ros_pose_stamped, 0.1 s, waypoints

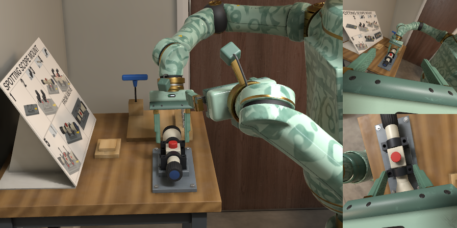R 478 -76 73, 0 37 -93, 100 0 0, 61. L 396 285 327, 19 -96 -18, -97 -21 10, 110. Base. Camera 510 1241 666, -2 -93 -37, -100 3 -1
right_pose: {position: {x: 0.4781, y: -0.0759, z: 0.0729}, orientation: {x: -0.694, y: -0.695, z: -0.131, w: 0.133}}
right_gripper: {position: 0.0612}
left_pose: {position: {x: 0.3964, y: 0.2850, z: 0.3266}, orientation: {x: 0.619, y: -0.455, z: 0.474, w: 0.431}}
left_gripper: {position: 0.1100}
base: {forward: 0.0000, left: 0.0000, turn_left: 0.000}

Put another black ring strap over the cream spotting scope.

right_pose: {position: {x: 0.4779, y: -0.0758, z: 0.0660}, orientation: {x: -0.699, y: -0.691, z: -0.131, w: 0.130}}
right_gripper: {position: 0.0511}
left_pose: {position: {x: 0.3959, y: 0.2848, z: 0.3267}, orientation: {x: 0.619, y: -0.455, z: 0.474, w: 0.430}}
